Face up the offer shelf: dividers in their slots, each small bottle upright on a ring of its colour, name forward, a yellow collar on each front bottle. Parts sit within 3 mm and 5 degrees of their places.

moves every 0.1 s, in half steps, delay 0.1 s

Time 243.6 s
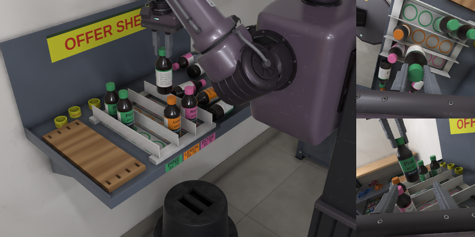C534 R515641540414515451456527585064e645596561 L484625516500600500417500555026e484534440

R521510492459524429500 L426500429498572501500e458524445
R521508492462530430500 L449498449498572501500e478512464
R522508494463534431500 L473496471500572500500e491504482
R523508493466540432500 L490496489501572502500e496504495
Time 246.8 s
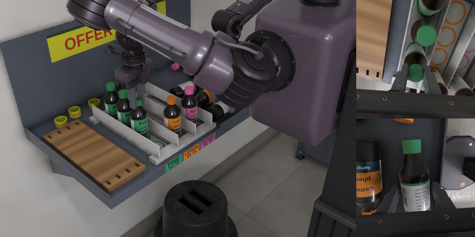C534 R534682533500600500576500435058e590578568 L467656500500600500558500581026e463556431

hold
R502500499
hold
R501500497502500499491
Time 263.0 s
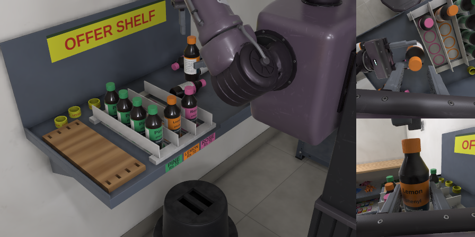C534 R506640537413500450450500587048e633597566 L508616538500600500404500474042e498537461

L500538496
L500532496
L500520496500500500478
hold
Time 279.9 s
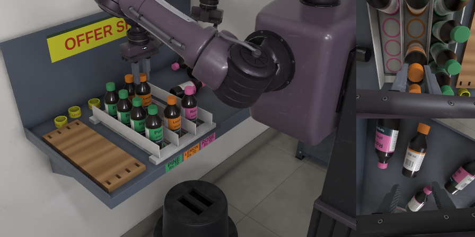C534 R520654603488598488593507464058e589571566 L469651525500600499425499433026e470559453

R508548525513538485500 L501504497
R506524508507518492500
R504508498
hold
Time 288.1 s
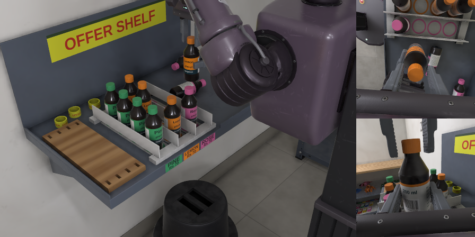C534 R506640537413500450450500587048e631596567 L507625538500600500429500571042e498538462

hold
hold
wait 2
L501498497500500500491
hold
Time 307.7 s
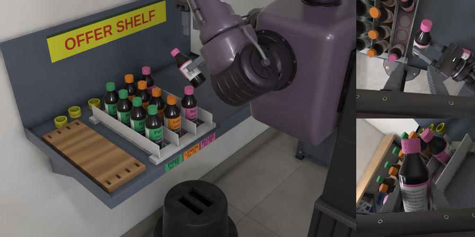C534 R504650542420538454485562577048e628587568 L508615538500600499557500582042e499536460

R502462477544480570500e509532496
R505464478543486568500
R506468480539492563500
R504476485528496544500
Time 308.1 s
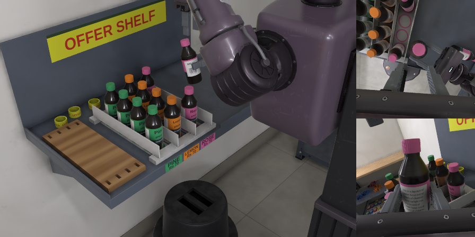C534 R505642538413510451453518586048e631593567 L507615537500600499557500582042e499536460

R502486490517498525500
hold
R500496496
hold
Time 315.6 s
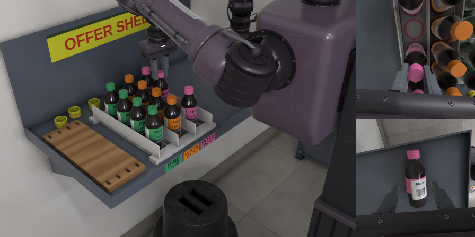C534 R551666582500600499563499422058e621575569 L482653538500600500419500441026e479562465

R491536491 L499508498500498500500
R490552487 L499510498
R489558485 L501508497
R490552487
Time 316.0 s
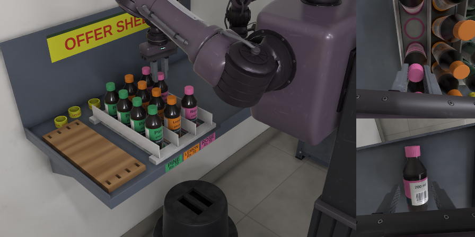C534 R549675580501600499563499422058e618578570 L482656538500600500420500440026e479563466

R493534490 L500498496
R497516493501500502486 L500498496500500500516
R498504496
R499500498 L500500496
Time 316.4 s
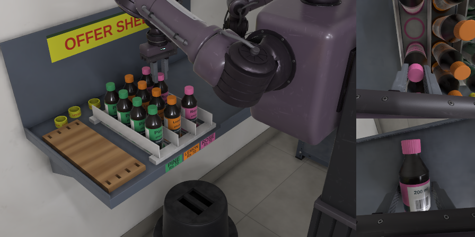C534 R548682579500600500563500422057e615581570 L482656538500600500420500440026e478564466

hold
R501500497500500500492
hold
hold
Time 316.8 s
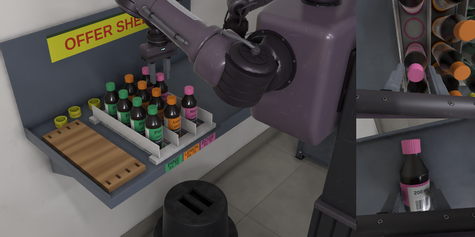C534 R548682579500600500563500422047e614581570 L482656538500600500420500440042e479564466

R501500497500500500504
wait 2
R501490497 L501488497
R500482496500498500500 L501472497
R495480494499492503500 L500442496502504499500
R490482487497482508500e504488498 L502416495502510499500
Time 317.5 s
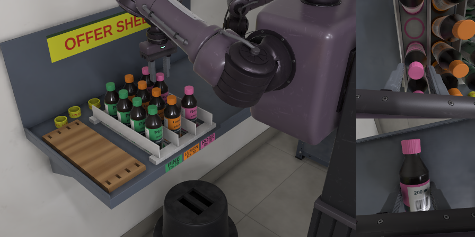C534 R548681579500600499563499423048e615581570 L482654538500600500420499440042e479562466

R480476476494462520500 L502398495500518500500e531444496
R470470465490442531500 L503394496498528501500e547434497
R466468461491432537500 L503394496500534500500e552436497
R463468460496430542500 L503400496500534500500e556444497
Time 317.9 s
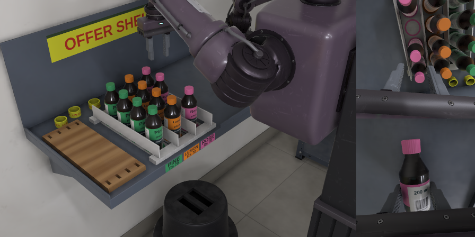C534 R543676575487599493582507444048e621579569 L482633538500600500412500452042e484550463

R461466459502428546500 L503422496500534500500e553454499
R460464457505430548500 L513450496500536500500e543468502
R461464459509434551500 L541476494500536500500
R461464459514436553500 L574494493500536500500
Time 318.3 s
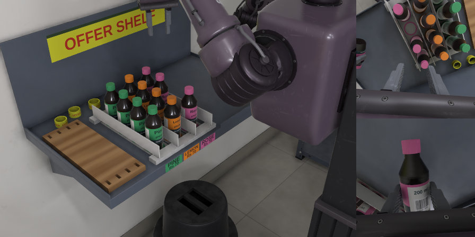C534 R535669566462590478592538493048e631581567 L484615538500600500403500477042e494539460

R462464458520438555500 L594500493500534500500
R465462459521442559500 L597500494500530500500
R465462459525446561500 L568500494500520500500
R463462460529450561500 L538500495499512498500
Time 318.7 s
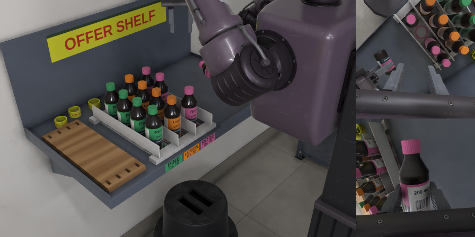C534 R526662558440573466561569539048e638584565 L502615538500600500400500503042e498536460

R461462461533454564500 L513500496
R461462461536458567500e498508501
R466462461538466566500
R468458460539470568500
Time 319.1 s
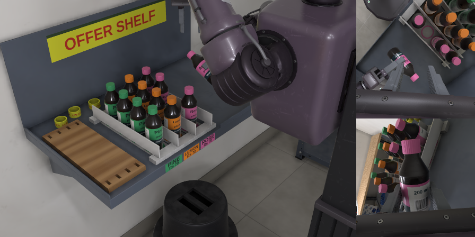C534 R518654550424549456505571570048e640587564 L507615538500600500400500509042e499535460

R469458462542474571500
R467460463542480571500
R468462464542486569500
R472464469539492563500e460522513
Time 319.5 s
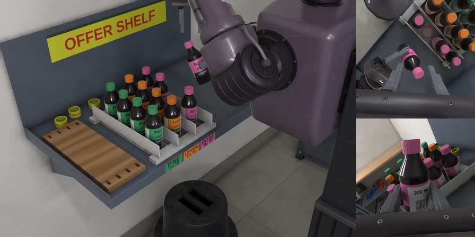C534 R510645541415520451460536584048e636591565 L507615538500600500400500509042e499535460

R482472475528496544500e469514510
R490484485516500524500e478506506
R498492492505500511500e487508502
Re494506501
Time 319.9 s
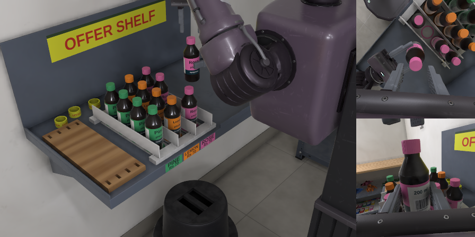C534 R506640537413501450450501587048e630594567 L507615538500600500400500509042e499535460

R501498497500500500500
hold
hold
L503504496
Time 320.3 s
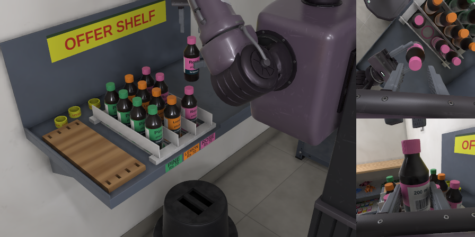C534 R506640537413500450450500587048e630594567 L507615538500600499400500509042e499535460

L503512496
L503528496
L500540496
L500536496
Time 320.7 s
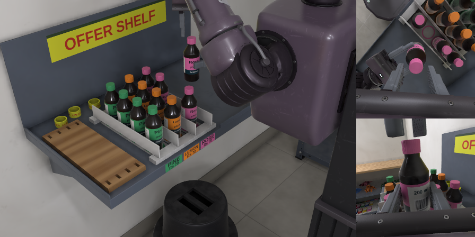C534 R506640537413500450450500587048e630594567 L508620538500600499400500509042e498537461

L500526496
L500512496
L500502496
Le509496505
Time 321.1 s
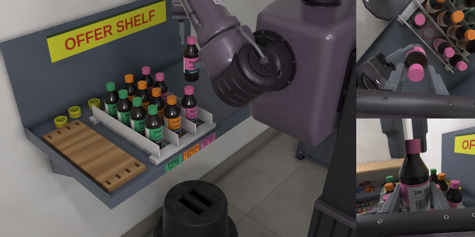C534 R506640537413500450450500587048e630594567 L508625538500600499400501509042e495540462

L501500497501500502478
hold
hold
L500500496
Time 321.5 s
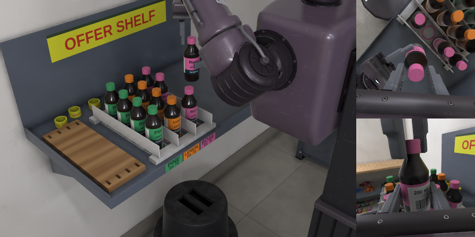C534 R506640537413500450450500587048e630594567 L508625538500600500400500509042e496539462

hold
hold
hold
hold
hold
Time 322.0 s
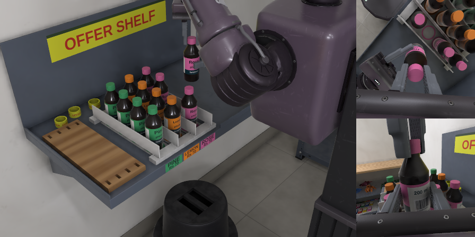C534 R506640537413500450450500587048e630594568 L508625538500600500400500508026e496539462

hold
L500498496499500498490
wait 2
R500498496501500502500 L500498496500500500500
hold
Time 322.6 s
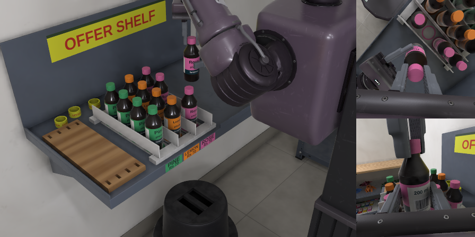C534 R506640537413500450450501587049e630594567 L508625538500600500400500509026e496539462

hold
R501498497500500500515
hold
hold
hold
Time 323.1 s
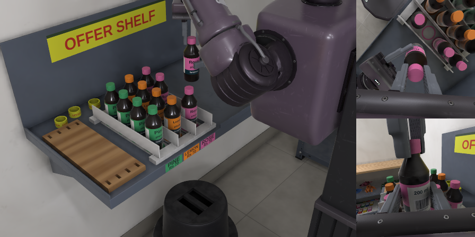C534 R506640537413500450450501587049e630594568 L508625538500600499400500509026e496539462

hold
hold
L500498496
R510498502 L494498492500498500500
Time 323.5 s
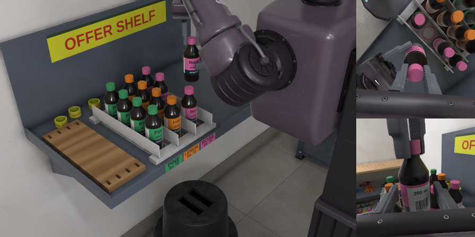C534 R506640537413500450450501587064e630594567 L508625538500600499400500509026e496539462

R519498507 L483498484500494500500
R531498514502500499500 L464496466500486500500
R537498518502500495500e543500484 L448496452500478500500
R526498512504500480500 L445498451502474499500
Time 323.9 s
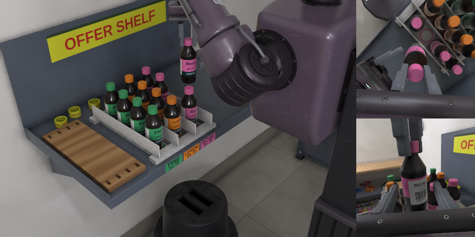C534 R510640539413501450450501587064e634594566 L503625534500600499400500503026e493539459

R512496503506500462500 L454502460500474500500
R507488501508504443500 L473516475500472500500
R511486504508508429500 L491536491500472500500
R516486506513512425500 L501562497500474500500e483532519
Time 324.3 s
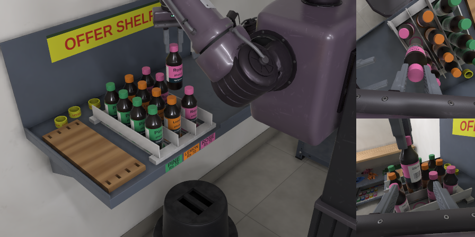C534 R514639541416526452453511587064e643589562 L494627526500600500402500482026e484540452

R520486508515514424500 L501584497500476500500e481540525
R520484508518518425500 L500592496500484500500
R520480508520522426500 L499584494500492500500
R521476508521524428500e386402508 L500556496
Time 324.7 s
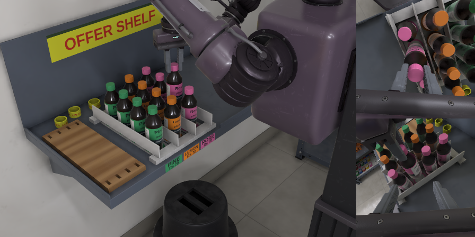C534 R518635544440572465473523594064e635577565 L494644527500600499406500466026e479549456

R523474507525526431500e373392490 L500530496
R523474507527526436500e370392469
R522476505525524441500e376394448
R515482504520518457500e406422447 L501496497
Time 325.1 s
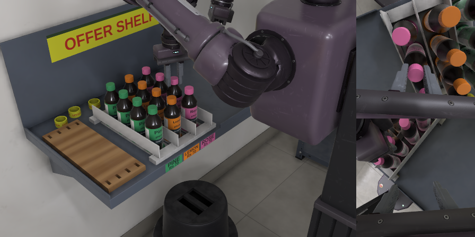C534 R522630547479597489502512599064e611555563 L494653526500600499407500465026e478554459

R508490503513510476500e443456463
R506496499e472482482
hold
R504500498500500500500 L504498498
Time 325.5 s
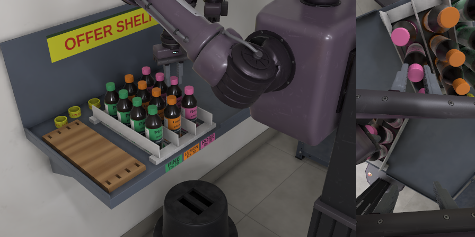C534 R524627547500600500513500599064e598543555 L493653526500600499406500465026e478554459

hold
hold
L499500498500498500500
L500504500
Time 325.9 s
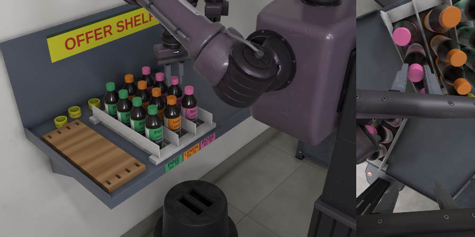C534 R525627548500600500513500599064e598543555 L494653526500600499406500465026e478554459

L502508499
L501510497
L501508497
L501502497502500499516
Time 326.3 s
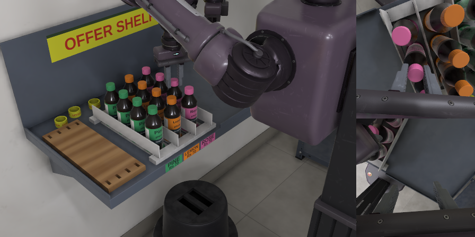C534 R525627548500600500513500599064e598543555 L493655527500600499407500464026e478555460

L503500496
hold
L501500497500500500500
hold
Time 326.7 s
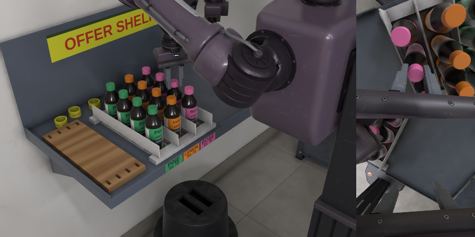C534 R525627548500600500513500599064e598543555 L494656527500600500407500464026e477555459

L501500497
hold
hold
L501490497
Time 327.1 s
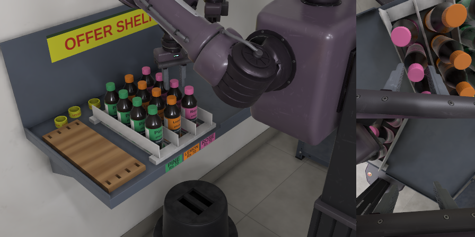C534 R525627548500600500513500599064e598543555 L494656527500600500407500464042e477555459

L501476497
L498450496e512472492
L494430496501506502511
L471428496502524504500
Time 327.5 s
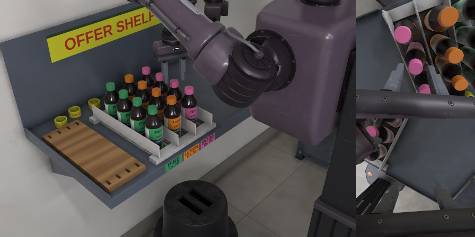C534 R524627548500600500513500599064e598543555 L493648527500600500407500464042e478552458

L444440494503542507500
L416464491503560512500
L400488490502576514500
L394498491501582515500e481508483
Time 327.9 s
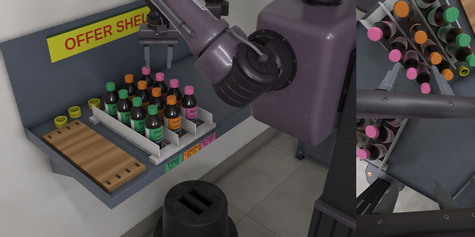C534 R525627548500600500513500599064e598543555 L479638526494600503400494501053e480544452

L392496492500582518500e465528481
L391500490497582521500e465534481
L393504489495582522500e468534484
L396518490492582521500e464544489
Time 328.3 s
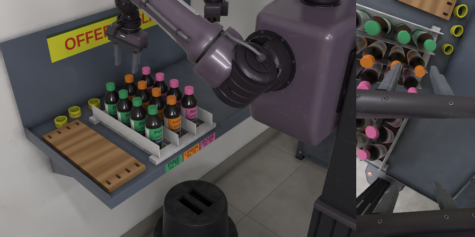C534 R524627548500600500513500599064e598543555 L455638524484598509422482559053e474547446

L395536493491582524500e460558490
L394560491490580525500e459572493
L394578491486580527500e469568499
L394584491484580527500e475568503
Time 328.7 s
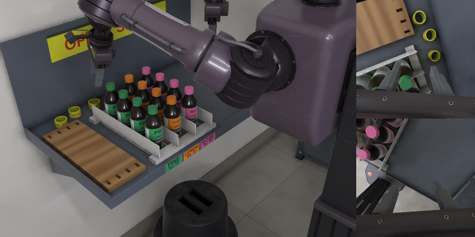C534 R524627548500600500513500599064e598543555 L431649522475596514474479594053e465559442

L396582492484578527500e478574506
L401580492484574527500e485574510
L410574492484566527500e491570513
L438550496488546521500e498550514
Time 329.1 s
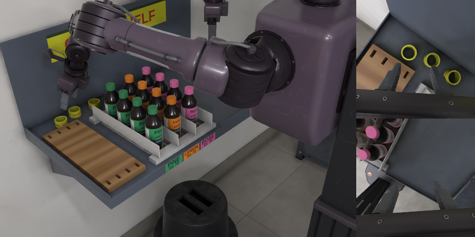C534 R524627547500600500513500599064e598543555 L407667520465592519533493594053e460574443

L469526499494526512500e500536513
L490508502498512505500
hold
hold
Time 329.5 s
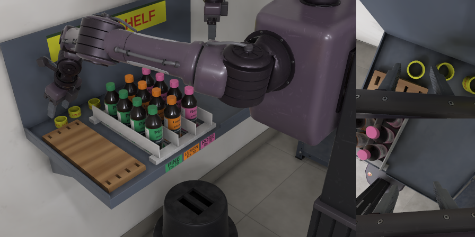C534 R524627547500600500513500599064e598543555 L400673520462590521550500587053e459581444

hold
hold
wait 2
L504498500
hold
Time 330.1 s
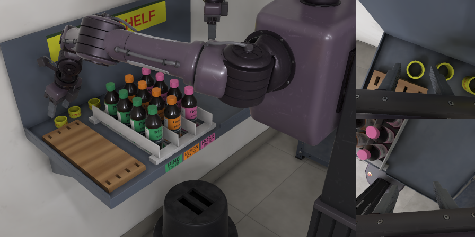C534 R524627547500600500513500599064e598543555 L400673520462590521550500587053e459581444

hold
L504498498
hold
L504502498
L504508498500502500500
L503520496
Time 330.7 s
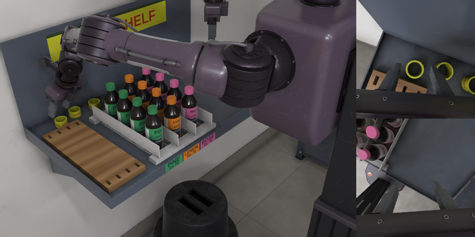C534 R524627547500600500513500599064e598543555 L401673521462590521550500587053e459581444

L503536496
L504544498
L504538498
L504524498
